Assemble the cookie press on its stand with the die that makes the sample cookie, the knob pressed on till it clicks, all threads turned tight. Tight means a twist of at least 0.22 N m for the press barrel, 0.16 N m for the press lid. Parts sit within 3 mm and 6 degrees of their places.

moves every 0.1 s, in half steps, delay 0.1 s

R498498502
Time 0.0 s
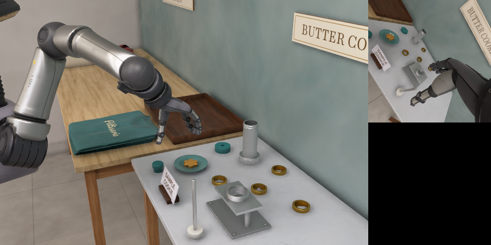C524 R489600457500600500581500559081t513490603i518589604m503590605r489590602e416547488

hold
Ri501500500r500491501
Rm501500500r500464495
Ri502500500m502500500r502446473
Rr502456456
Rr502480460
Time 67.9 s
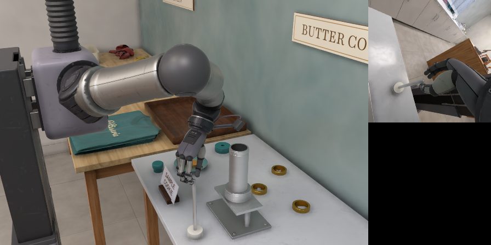C524 R499628451500600500440500420022t512522604i520556605m505557605r491534555e496547411

R499522502
hold
hold
Rt500504500i500496500m500497500
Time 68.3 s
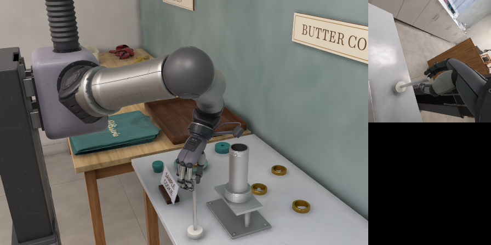C524 R499631451500600500440500420022t512522604i520556605m505557605r491534555e497548412

Rt500505500i500495500m500496500
Ri500495500m500496500
Rt500504500i500495500m500496500
Rt500503500i500496500m500496500
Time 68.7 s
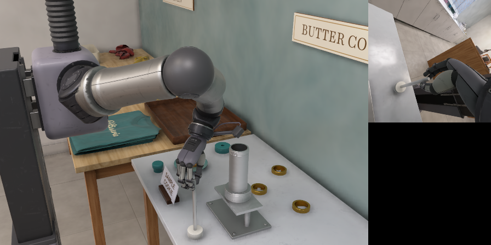C524 R499631451500600500440500420013t513526604i520552605m505553605r491534555e497548412

Rt500503500m500496500
Ri500499500m500499500
Rt500503499i500497499m500499499r500500499
Rt500503499m500499499r500500498
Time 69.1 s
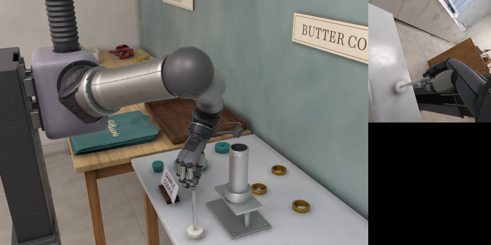C524 R499631451500600500440500420007t513529604i520548605m505549605r491534555e497548412

Ri500497499
Rr500500498
Rr500500498
hold
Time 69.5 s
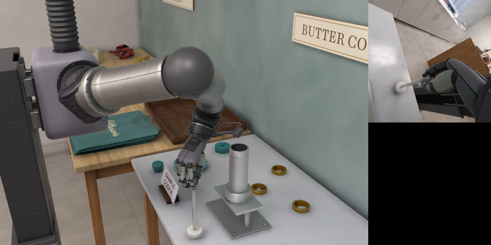C524 R499631451500600500440500420005t512530604i520547605m505548604r491534553e497548412

Rr500501498
hold
R499492502t501502499
R499478502
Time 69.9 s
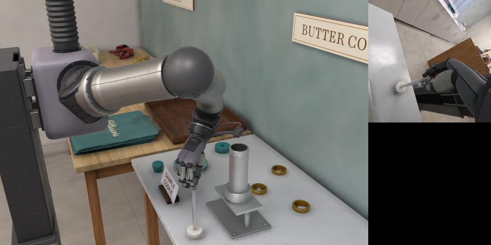C524 R499631451500600500440500420005t512530604i520547605m505548604r491535551e497548412

R499462502
R498448500t501502500
R498446500
R498454500
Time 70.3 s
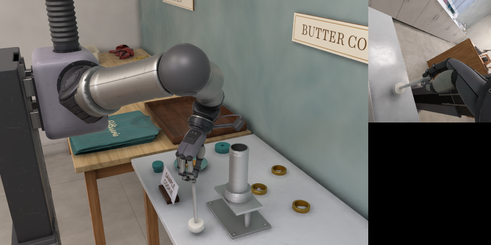C524 R499624451500600500440500420005t512530604i520547605m505548604r491535551e494546409

R499468502
R499482502
Rt502502499
hold
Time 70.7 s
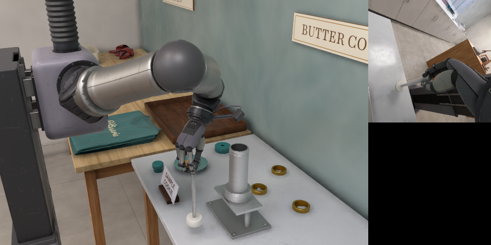C524 R498620451500600500440500420005t513530604i520547605m505548604r491535551e493544408

hold
hold
R500494502500496500500t500502500
R500488502500492500500
